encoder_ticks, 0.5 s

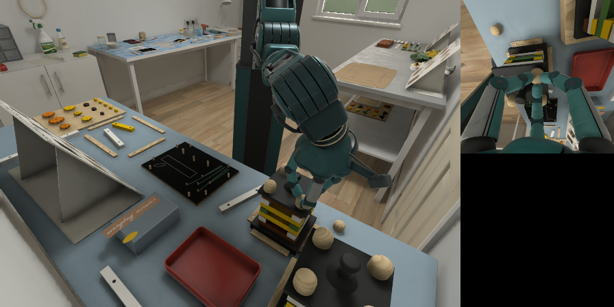R joints -11 44 54 40 -112 87, 539 154 165, -11 -5 -99, 46 -89 -1, 13, tips 0 -16 153, 13 7 152, -13 7 153. Torso joints 798. Base. Camera 900 75 501, -80 -16 -58, -23 97 3
1920,2549,2663,2503,777,3043,13,0,-16,153,13,7,152,-13,7,153,798,0,0,2048

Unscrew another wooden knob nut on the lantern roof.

1905,2407,2954,2375,1021,3607,17,0,-16,153,13,8,153,-16,9,152,798,0,0,2048
